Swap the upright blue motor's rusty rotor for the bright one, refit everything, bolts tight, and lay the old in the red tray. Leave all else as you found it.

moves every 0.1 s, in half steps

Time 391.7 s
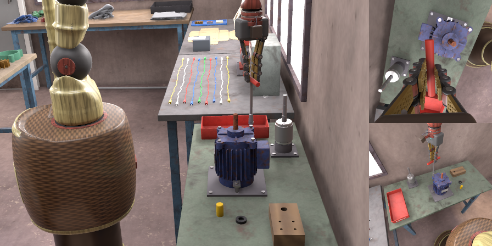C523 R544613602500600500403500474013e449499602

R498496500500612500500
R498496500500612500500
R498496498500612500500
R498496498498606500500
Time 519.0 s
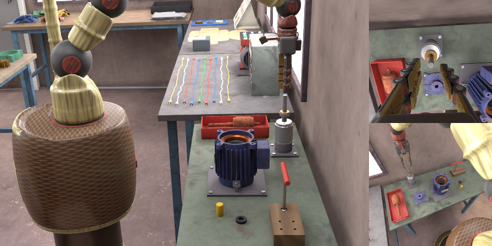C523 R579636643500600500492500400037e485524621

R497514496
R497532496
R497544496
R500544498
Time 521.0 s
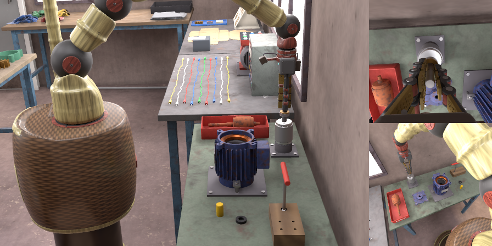C523 R579654642500600500493500400014e490532622

hold
hold
hold
R498492498
R498488498
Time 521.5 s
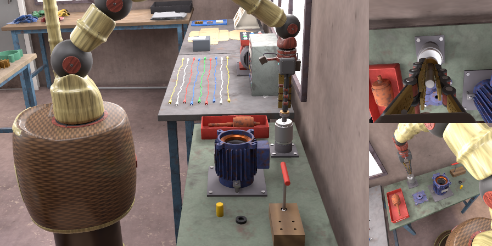C523 R579654642500600500493500400013e490532622

R498484498
R498480498
R498476498
R500472498
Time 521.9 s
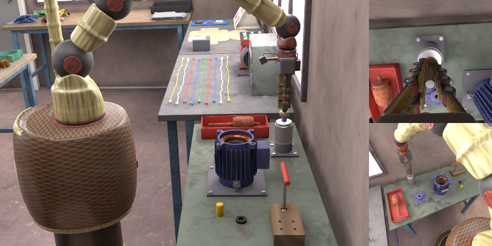C523 R579654642500600500493500400013e489531622

R500468498
R500466498
R500468498
R502458498
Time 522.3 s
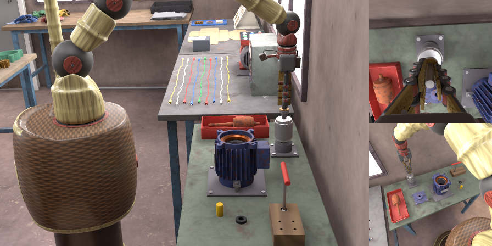C523 R579652642500600500493500400013e488530622

R502458498
R500462498
hold
hold
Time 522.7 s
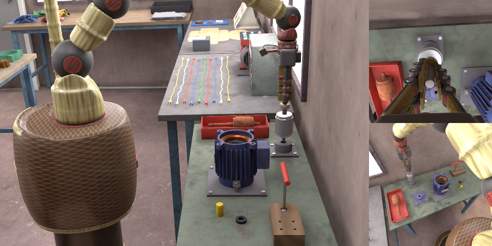C523 R579647642500600500493500400013e487528621

hold
hold
R498464498
R497444496
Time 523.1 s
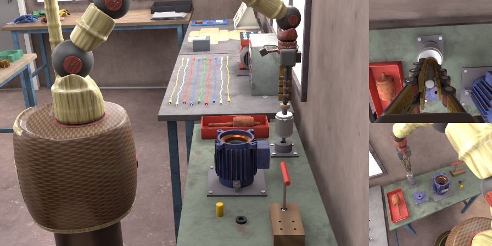C523 R579647643500600500493500400013e487527621

R497430494
R491434491
R484440484
R476444473
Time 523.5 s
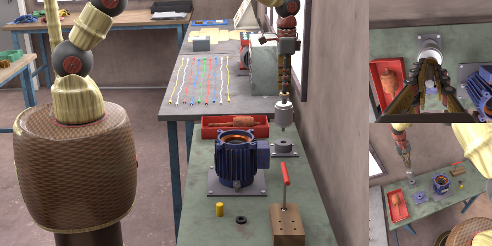C523 R578637642500600500493500400013e483522620

R466440460
R457430452
R448420445
R443414440
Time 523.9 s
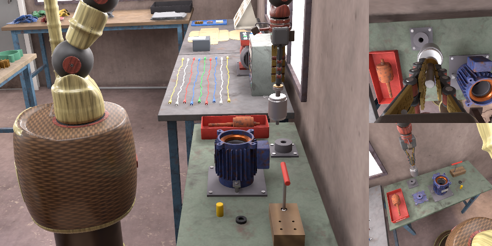C523 R570624632500600500493500400013e473512615

R440414436
R442418436
R440428432
R435440428
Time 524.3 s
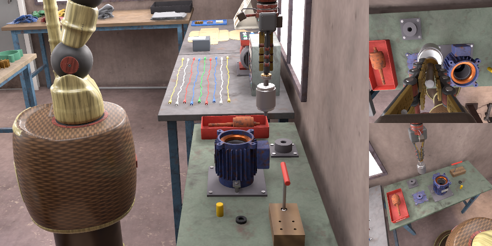C523 R557610619501600500493500400013e459501608

R428454423
R426464422
R429470425
R436474432
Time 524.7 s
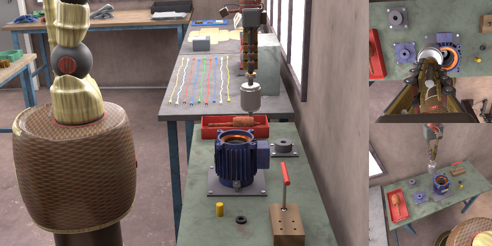C523 R544605604501600500493500400013e444494602

R447478443
R459482455
R469494466
R474510473
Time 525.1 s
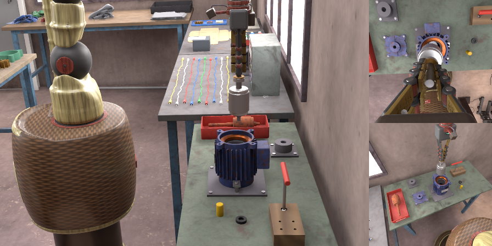C523 R534604593500600500493500400013e437491600

R482528484
R491536493
R496546501
R498550502
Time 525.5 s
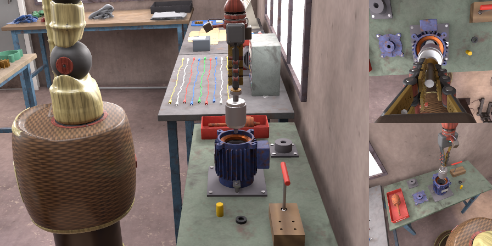C523 R531615590500600500493500400013e440493599

R496552503
R496546501
R496536501
R496522501
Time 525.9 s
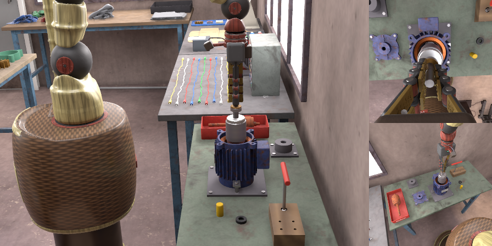C523 R531628590500600500493500400013e446497598

R496516501
R496516501
R498514500
R498510502
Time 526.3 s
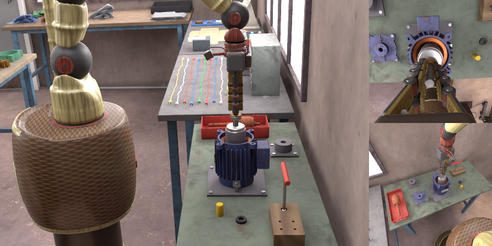C523 R531634590500600500493500400013e449499598

R496502501
hold
R498482500
hold
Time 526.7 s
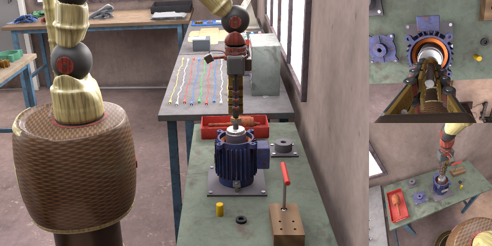C523 R531636590500600500493500400013e450499598

hold
hold
R498486502
R499486504
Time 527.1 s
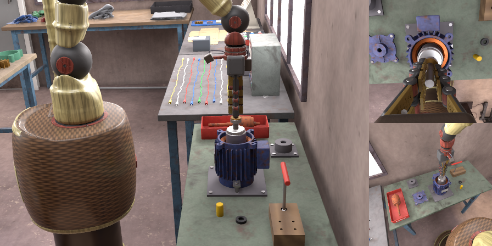C523 R531636590500600500493500400013e451499598

hold
hold
hold
R498500500
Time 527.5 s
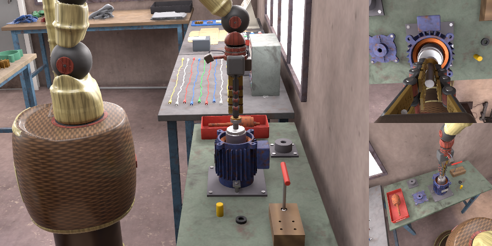C523 R531637590500600500493500400013e451499598

R498516500
R496526501
R498522500
R498514500
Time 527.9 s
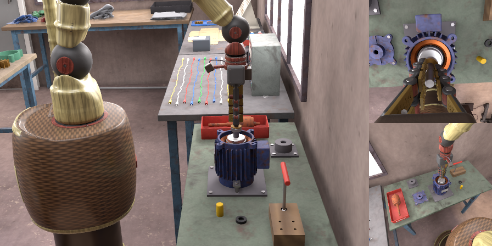C523 R531645590500600500493500400013e455502597

R496510501
R496504501
R496506501
R498504500
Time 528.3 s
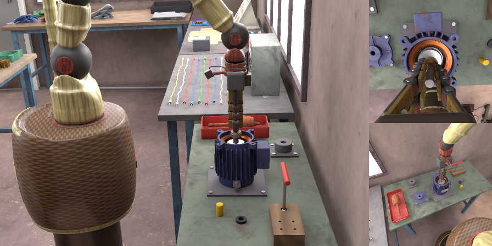C523 R531649590500600500493500400013e457504597

R498502502
R496500501
hold
hold
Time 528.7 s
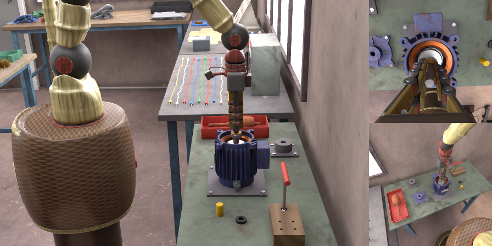C523 R531649590500600500493500400013e458505597

R496498501
R496506501500500500523
hold
hold
hold
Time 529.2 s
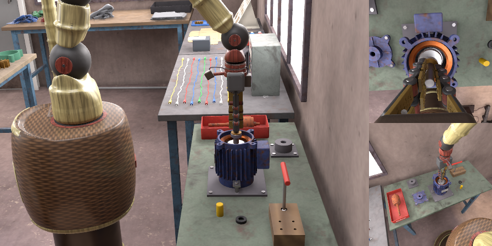C523 R531649590500600500493500400014e458505597

hold
hold
hold
hold
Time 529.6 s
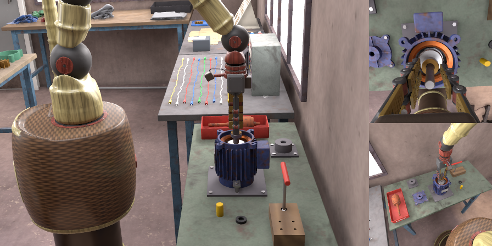C523 R531651590500600500493500400036e459505597

hold
hold
hold
R498474500
R498448500
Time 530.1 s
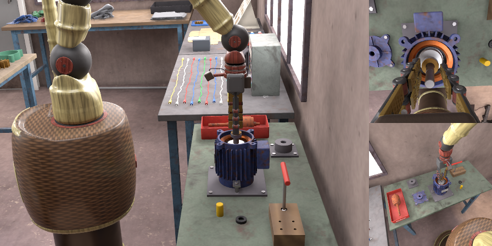C523 R531649590500600500493500400036e458505597

R498422500
R498414500
R499418506
R500434514500500502534
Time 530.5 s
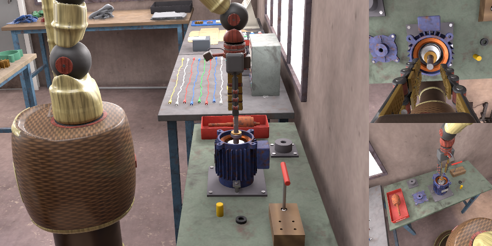C523 R531633591501600500493500400036e449498598

R501464532
R505490552
R504514570500500500500
R504530582
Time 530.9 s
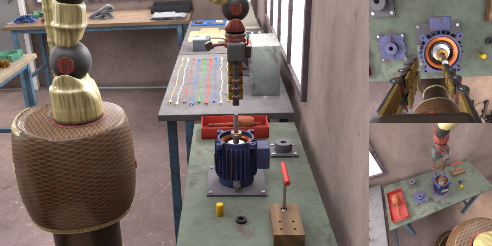C523 R532629599500600500493500400044e448498602

R503544589
R503552591
R503560589
R504564582
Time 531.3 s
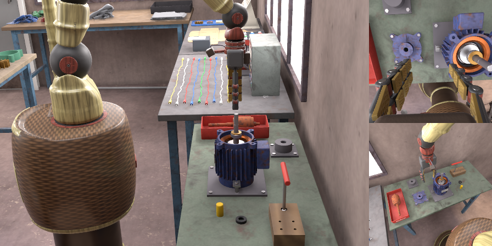C523 R533641620500600499493499400070e455502610

R502574572
R501582563
R501592550
R501596538
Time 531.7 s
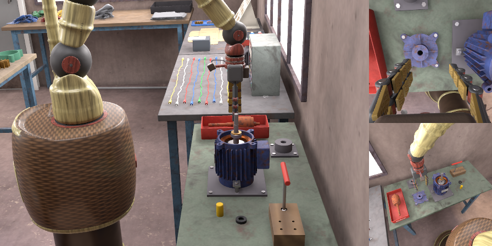C523 R534658635500600499493499400070e466511618

R500598530
R500588528502498498500
R499568520
R500544512
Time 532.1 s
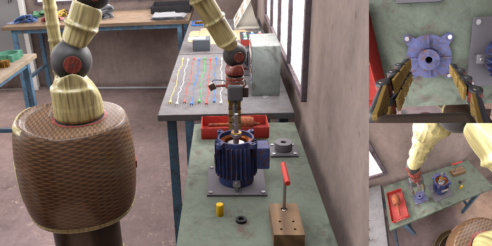C523 R535676641499600499494499400070e476523624

R499520504
hold
hold
hold
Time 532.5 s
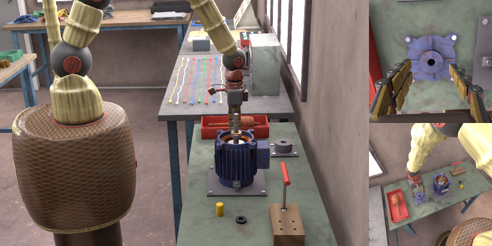C523 R535680642500600500494500400070e477525625

R500498498
hold
R499498496
hold
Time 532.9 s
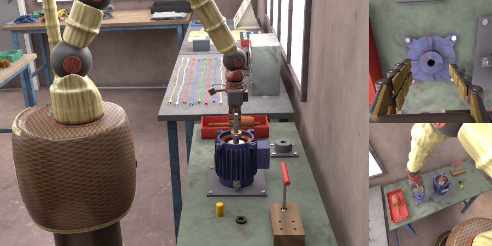C523 R535680642500600500494500400070e477525624

hold
hold
R500512498
R499528496
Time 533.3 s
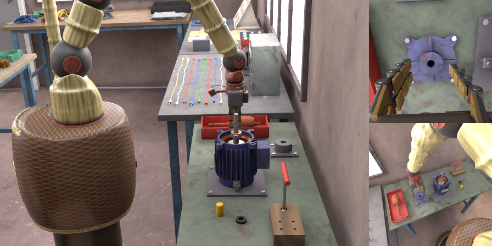C523 R535682642500600500494500400070e478525625

R497540496
R498538498
R498530498
R498520498
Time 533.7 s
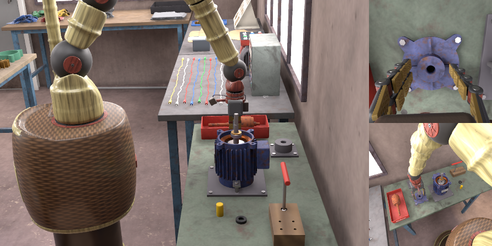C523 R535690641500600500494500400070e482531626

R497510496
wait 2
R498496498500500500460
R498496498500500500460
R500496498500500500460
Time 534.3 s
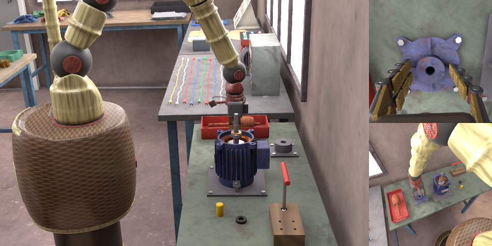C523 R535691641500600500494500400070e482532626

hold
hold
R498498498500500500460
R498496498500500500460
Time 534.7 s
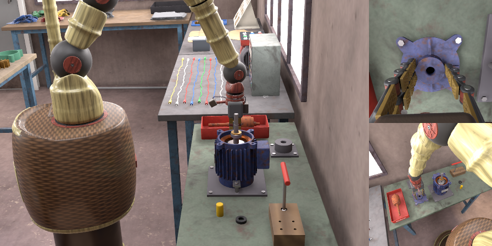C523 R535691641500600500494500400053e482532626

R498496498500500500490
R498496498500500500490
R498496498500500500490
hold
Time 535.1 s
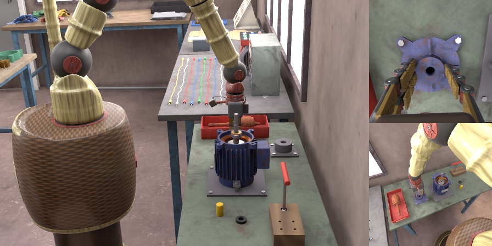C523 R535691641500600500494500400053e482532626

hold
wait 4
R496496499
hold
hold
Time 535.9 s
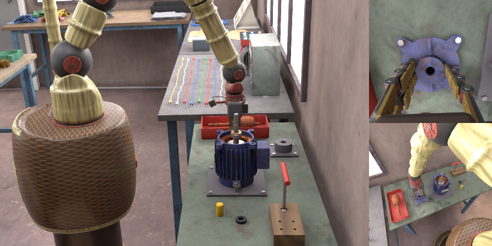C523 R534691641500600500494500400053e482532626

hold
hold
R500476498
R500452498
R502418500
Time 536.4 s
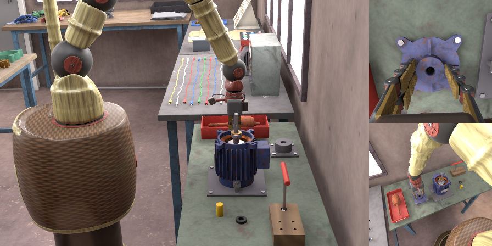C523 R534689641500600500494500400053e480529625

R500394498
R500380498
R502378498
R502378500
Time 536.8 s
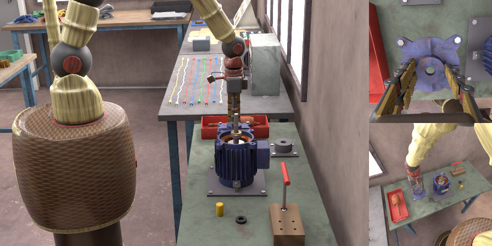C523 R534666641500600500494500400053e469516622

R504380499
R502386498
R499398492
R499412478
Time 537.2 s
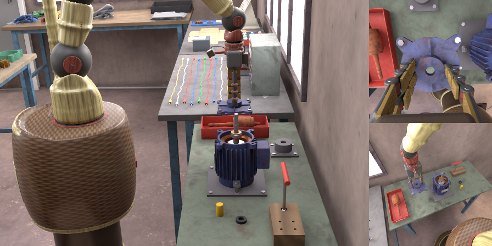C523 R534643641500600500494500400053e458505619

R498426458
R496438432
R493448412
R492454400
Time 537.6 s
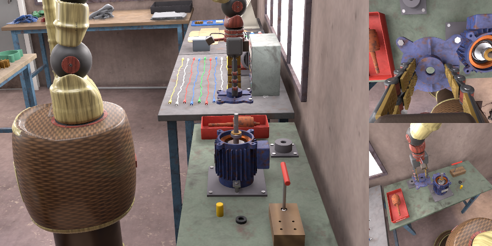C523 R533631628500600500494500400053e450499612

R493458394500502500500
R492470388
R490480386
R491488396
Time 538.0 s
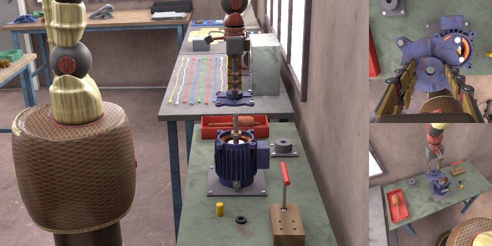C523 R532626605500600501493501400053e445497603

R493492412
R495500438
R497502462
R498500484
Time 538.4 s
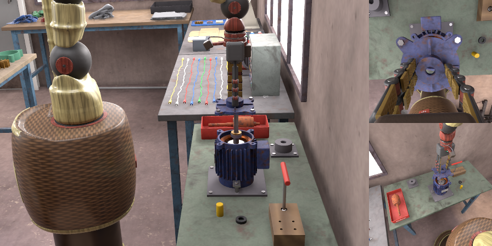C523 R531627591500600500493500400053e445497599

R499496496
hold
hold
hold
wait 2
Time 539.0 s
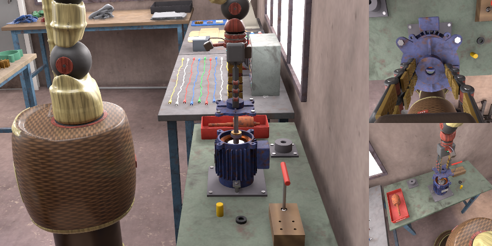C523 R531627590500600500493500400053e446497598

R496494503
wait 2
R498492500
hold
R498502498
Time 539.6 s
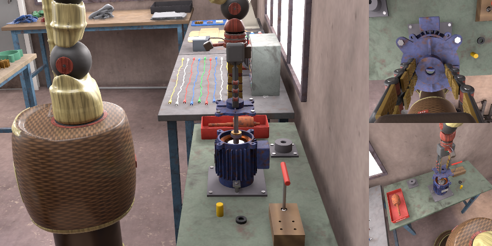C523 R531627591500600500493500400053e446497599

R500520498500498500500
R500534498
R500538498
R498536498
